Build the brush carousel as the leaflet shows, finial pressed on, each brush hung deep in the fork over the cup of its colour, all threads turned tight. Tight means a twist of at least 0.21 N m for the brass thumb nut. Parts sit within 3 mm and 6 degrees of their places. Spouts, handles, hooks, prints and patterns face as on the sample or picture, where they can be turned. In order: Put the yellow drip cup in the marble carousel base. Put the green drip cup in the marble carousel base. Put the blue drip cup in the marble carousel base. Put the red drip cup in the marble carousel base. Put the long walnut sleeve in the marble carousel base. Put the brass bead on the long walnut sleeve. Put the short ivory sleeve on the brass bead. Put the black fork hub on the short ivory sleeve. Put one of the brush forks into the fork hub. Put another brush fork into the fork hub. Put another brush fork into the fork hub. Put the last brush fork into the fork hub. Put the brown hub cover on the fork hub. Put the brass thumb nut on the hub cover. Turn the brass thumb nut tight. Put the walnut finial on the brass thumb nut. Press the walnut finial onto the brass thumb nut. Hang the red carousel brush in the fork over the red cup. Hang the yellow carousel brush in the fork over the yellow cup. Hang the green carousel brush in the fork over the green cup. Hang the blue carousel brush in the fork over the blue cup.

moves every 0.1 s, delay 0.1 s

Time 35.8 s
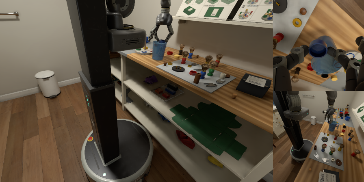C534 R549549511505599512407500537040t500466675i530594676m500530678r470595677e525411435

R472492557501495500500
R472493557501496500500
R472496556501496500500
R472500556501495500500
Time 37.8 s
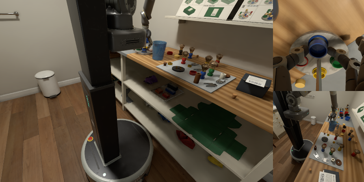C534 R523582561503599513403500524040t500466675i530594676m500530678r470595677e530443484

R500505500
R500504500
R500504500
R500503500
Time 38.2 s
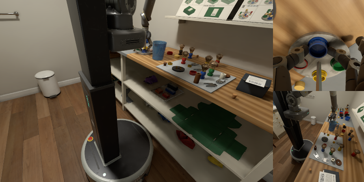C534 R523585561503599513403500524040t500466675i530594676m500530678r470595677e531445485

hold
hold
Rt500509498m500487497
R500499500t500503499m500496499
Rt500499500m500501500
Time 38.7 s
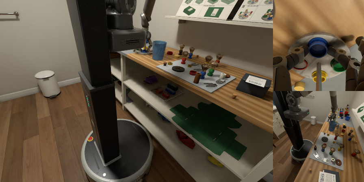C534 R523585561503599513403500524042t500465675i530594676m500531678r470595677e531445485

Rt500498500m500502500
Rt500496500m500502500
R500498500t500495500m500503500
R500492499t500495500i500514493m500505500r500515492
R500484499t500498500i500517491r500517491
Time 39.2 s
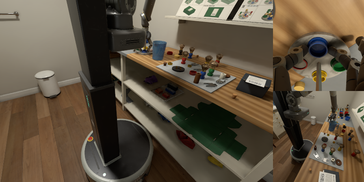C534 R523584561503599513403500524049t500461676i530595676m500534678r470595677e530444485

R500469499i500521488r500517490e501484485
R501456498i500518488r500513491e500477478
R505446493500502500500i500512490r500509493e497470472
R509442487500505501500t500499501i500506494m500501500r500508493
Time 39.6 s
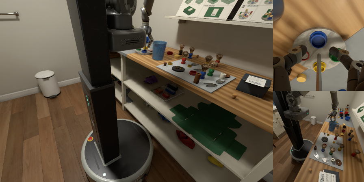C534 R523569560503599513403500524054t500460675i530620662m500537678r470616664e530434475

R516446477499509501500i500505496
R523455467498512502500t500499500i500503497r500505496
R529470458498515503500r500507494
R534484452498517503500i500505496r500508493
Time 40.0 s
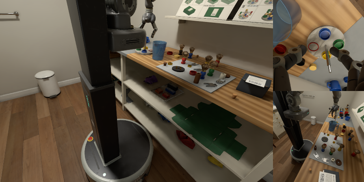C534 R531547549503599512408499539055t500459676i530620661m500538678r470619662e528420458

R536497448498519503500i500503497r500504496
R535505448498519503500
R535510448498519502500i500505496
R536511448498519502500
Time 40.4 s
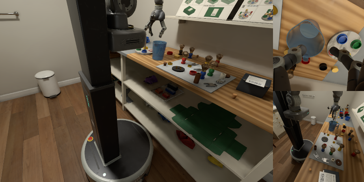C534 R547546527502600509422496563055t500459676i530618663m500538678r470624657e528415445

R535511449498518502500
R535511449498518502500i500505496
R534511449498519501500
R535511448498519501500i500502498
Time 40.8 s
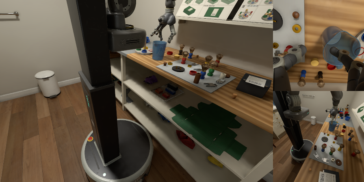C534 R563551504501600507443495582055t500459676i530624658m500538678r470624657e530413436

R535511448498518501500
R535511449499518501500
R534511450499518501500
R534511449498519501500
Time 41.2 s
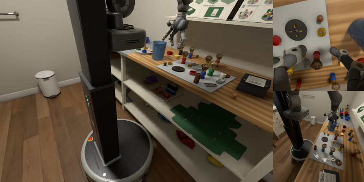C534 R579556482501600505469496595055t500459676i530625657m500538678r470624657e534415428

R535511449498519501500
R534512450498518501500
R532515452498517500500
R529520457498515500500e520515487
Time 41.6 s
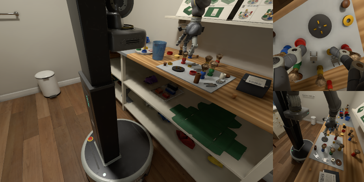C534 R594562460500600502497498600055t500459676i530625657m500538678r470624657e541419422

R521530470498511500500e524520492
R513537483499506500500
R505531494499502499500
R500520499
